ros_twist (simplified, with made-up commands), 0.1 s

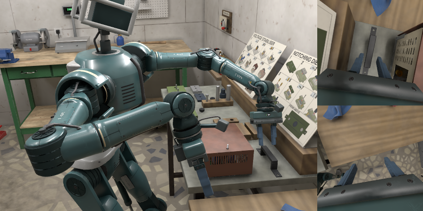R 443 -354 1053, 33 -10 -94, 31 -93 21, 80. L 613 123 927, 13 -36 -92, -94 -34 0, 38. Base. Camera 534 -976 1524, -28 88 -38, 96 29 -4

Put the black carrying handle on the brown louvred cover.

right_twist: {linear: {x: 0.000, y: 0.000, z: 0.000}, angular: {x: 0.00, y: 0.00, z: 0.00}}
right_gripper: {position: 0.080}
left_twist: {linear: {x: 0.007, y: -0.014, z: -0.036}, angular: {x: 0.00, y: 0.00, z: 0.00}}
left_gripper: {position: 0.038}
cmd_vel: {linear: {x: 0.000, y: 0.000}, angular: {z: 0.00}}
